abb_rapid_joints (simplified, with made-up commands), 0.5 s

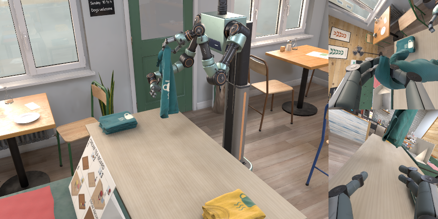R joints 15 8 60 83 -84 -41, 503 -87 152, 10 95 -28, 90 4 43, 69, tips 0 -44 145, 12 43 146, -12 43 147. L joints 35 13 133 40 -104 19, 548 163 565, 74 -44 -50, -57 -2 -82, 2, tips 0 8 142, 12 -10 145, -12 -12 146. Torso joints 858. Base. Camera 1234 1840 1035, -33 -84 -43, -92 38 -4
T_ROB_R: MoveAbsJ [15.2,8.3,59.6,82.8,-84.5,-40.6], v10, fine, tool0;
T_ROB_R: g_MoveTo 69.2;
T_ROB_R: Set_thumb [0.0,-43.8,145.5];
T_ROB_R: Set_index [11.5,42.5,146.4];
T_ROB_R: Set_middle [-11.5,42.5,146.5];
T_ROB_L: MoveAbsJ [34.5,13.5,133.1,40.3,-104.2,19.4], v10, fine, tool0;
T_ROB_L: g_MoveTo 1.6;
T_ROB_L: Set_thumb [0.0,7.9,142.2];
T_ROB_L: Set_index [11.5,-10.0,145.3];
T_ROB_L: Set_middle [-11.5,-11.6,145.8];
Set_torso [858.0];
Set_base [0.0,0.0,0.0];

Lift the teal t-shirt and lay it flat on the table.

T_ROB_R: MoveAbsJ [15.6,7.8,60.3,83.2,-86.2,-35.1], v20, fine, tool0;
T_ROB_R: g_MoveTo 62.2;
T_ROB_R: Set_thumb [0.0,-40.0,145.5];
T_ROB_R: Set_index [11.5,38.5,146.4];
T_ROB_R: Set_middle [-11.5,39.3,146.5];
T_ROB_L: MoveAbsJ [34.7,10.1,132.5,39.2,-105.1,17.6], v30, fine, tool0;
T_ROB_L: g_MoveTo 0.0;
T_ROB_L: Set_thumb [0.0,-8.8,133.3];
T_ROB_L: Set_index [11.5,4.6,138.8];
T_ROB_L: Set_middle [-11.5,5.2,138.4];
Set_base [0.0,-0.1,0.0];
